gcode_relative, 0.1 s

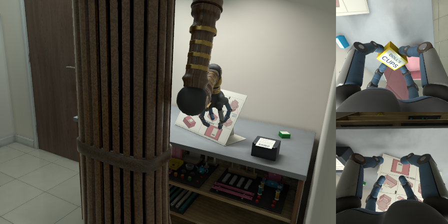R 427 -180 964, 31 -2 -95, 68 71 20, 71, tips 0 -46 179, 45 0 179, 0 45 179, -45 0 179. L 511 324 1030, 26 1 -97, -90 -35 -25, 54, tips 0 39 177, 44 0 178, 0 -35 175, -45 0 178. Base. Camera -959 -662 1447, 84 47 -29, 50 -87 4

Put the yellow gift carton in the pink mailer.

T1 G91 G1 X0.0 Y0.0 Z0.0 A0.0 B0.0 C0.0 S71.6
T2 G91 G1 X-7.2 Y22.2 Z-13.6 A-0.8 B1.8 C3.6 S52.7
